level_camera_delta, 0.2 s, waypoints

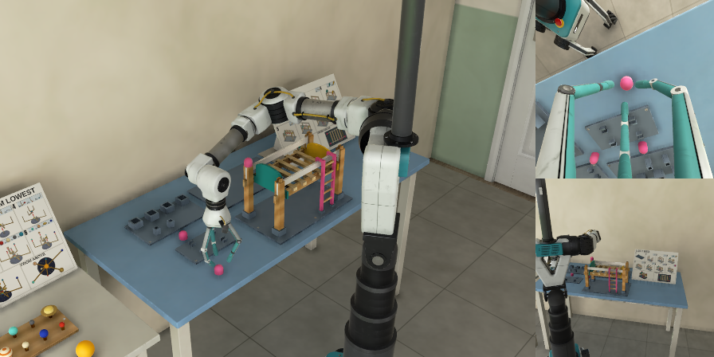R -154 1251 1565, 1 100 1, -99 1 13, 46, tips 0 -30 200, 25 15 200, -26 15 199. Base. Camera 1296, 0 52 85, 100 0 0

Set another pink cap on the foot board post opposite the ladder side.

R498506494499499500499i500500500m501500500 B500500500
